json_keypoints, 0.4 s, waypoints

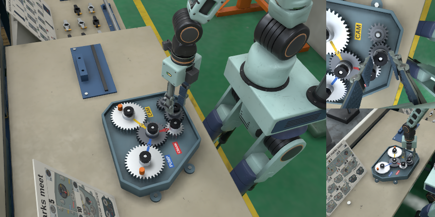R 299 -32 101, 0 0 -100, -91 -41 1, 40. Base. Camera 605 551 828, -27 -60 -75, -94 34 7
{"arm": {"points": [299.1, -31.5, 221.3, 326.0, -19.4, 101.2, 271.2, -44.4, 101.5]}, "base": [0.0, 0.0, 0.000]}

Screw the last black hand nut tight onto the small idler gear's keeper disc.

{"arm": {"points": [298.9, -31.5, 221.4, 316.0, -23.9, 101.3, 281.2, -39.8, 101.4]}}
